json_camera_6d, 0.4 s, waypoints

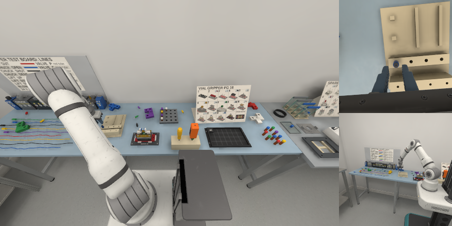R -521 71 839, -1 56 83, 100 -6 6, 25. Base. Head -90 46. Camera 738, 0 -70 -72
{"arm": {"position": [-0.521, 0.071, 0.839], "rotation": [-0.084, -0.823, 0.562, 0.996, -0.062, 0.058], "gripper": 0.025}, "base": [0.000, 0.000, 0.000], "head": [-1.571, 0.800]}

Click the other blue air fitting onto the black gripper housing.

{"arm": {"position": [-0.521, 0.103, 0.873], "rotation": [-0.083, -0.827, 0.556, 0.996, -0.062, 0.056], "gripper": 0.025}, "base": [0.000, 0.000, 0.000], "head": [-1.569, 0.800]}
